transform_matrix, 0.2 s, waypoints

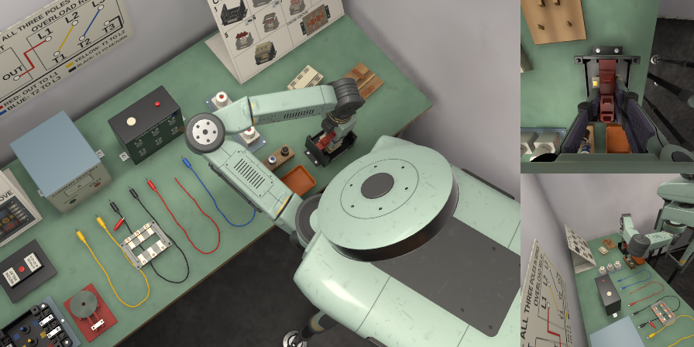R 345 -310 76, 0 0 -100, -94 33 0, 23. Base. Camera 180 390 1623, 17 -30 -94, -84 -54 2
matrix: -0.333 -0.943 -0.001 0.345 -0.943 0.333 -0.002 -0.310 0.002 0.000 -1.000 0.076; gripper: 0.023
base: 0.000 0.000 0.000

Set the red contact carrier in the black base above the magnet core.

matrix: -0.333 -0.943 -0.001 0.345 -0.943 0.333 0.000 -0.309 0.001 0.001 -1.000 0.077; gripper: 0.034
base: -0.001 0.000 0.000
